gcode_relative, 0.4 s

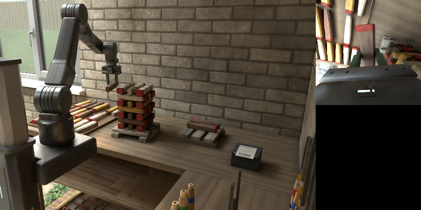R 628 135 254, 0 0 -100, 36 -93 0, 39. Base. Camera -689 -893 625, 84 45 -29, 48 -88 1

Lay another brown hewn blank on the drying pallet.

G91 G1 X-1.2 Y-59.3 Z74.2 A0.3 B-0.1 C9.4 S26.2
